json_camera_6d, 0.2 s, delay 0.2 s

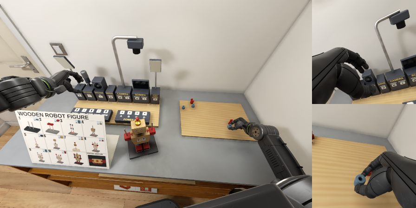R 433 129 725, -35 44 83, 52 -64 56, 8, tips 13 25 105, 13 54 106, 5 37 57, -8 35 51, -18 34 46. L -309 -75 507, 25 25 94, 20 93 -30, 35, tips 13 -15 104, 20 -63 105, 5 -63 106, -8 -33 55, -18 -33 50. Base. Head -12 48. Camera 1541, 0 -67 -74
{"right": {"position": [0.433, 0.129, 0.725], "rotation": [-0.776, -0.631, 0.006, 0.523, -0.638, 0.565], "gripper": 0.008, "thumb": [0.013, 0.025, 0.105], "index": [0.013, 0.054, 0.106], "middle": [0.005, 0.037, 0.057], "ring": [-0.008, 0.035, 0.051], "little": [-0.018, 0.034, 0.046]}, "left": {"position": [-0.309, -0.075, 0.507], "rotation": [0.947, -0.259, -0.187, 0.196, 0.934, -0.300], "gripper": 0.035, "thumb": [0.013, -0.015, 0.104], "index": [0.020, -0.063, 0.105], "middle": [0.005, -0.063, 0.106], "ring": [-0.008, -0.033, 0.055], "little": [-0.018, -0.033, 0.050]}, "base": [0.000, 0.000, 0.000], "head": [-0.217, 0.837]}

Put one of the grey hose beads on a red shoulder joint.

{"right": {"position": [0.323, 0.112, 0.685], "rotation": [-0.854, -0.507, -0.115, 0.333, -0.704, 0.628], "gripper": 0.000, "thumb": [0.013, 0.030, 0.103], "index": [0.014, 0.048, 0.104], "middle": [0.005, 0.036, 0.057], "ring": [-0.008, 0.035, 0.051], "little": [-0.018, 0.034, 0.046]}, "left": {"position": [-0.309, -0.075, 0.507], "rotation": [0.948, -0.259, -0.187, 0.196, 0.934, -0.300], "gripper": 0.036, "thumb": [0.013, -0.014, 0.104], "index": [0.020, -0.063, 0.105], "middle": [0.005, -0.063, 0.106], "ring": [-0.009, -0.033, 0.055], "little": [-0.018, -0.033, 0.050]}, "base": [0.000, 0.000, 0.000], "head": [-0.217, 0.837]}
